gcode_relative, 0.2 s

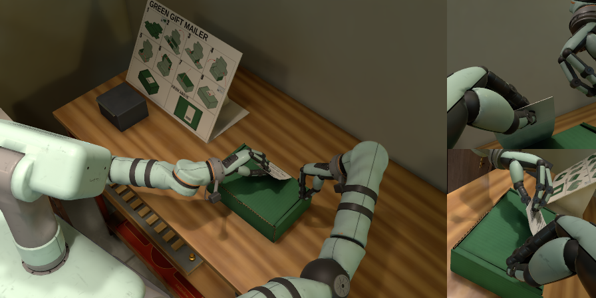R 553 -204 958, -34 5 -94, 21 98 -2, 0, tips 12 34 104, 18 41 105, 3 41 105. L 557 -90 965, 47 -65 -59, -75 7 -66, 0, tips 14 -37 104, 17 -44 105, 4 -45 104. Base. Camera -62 -415 1865, 52 38 -76, 58 -81 -1

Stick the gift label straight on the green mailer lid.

T1 G91 G1 X1.6 Y7.4 Z-2.2 A0.0 B0.0 C0.0 S0.3
T2 G91 G1 X-13.2 Y1.8 Z-15.2
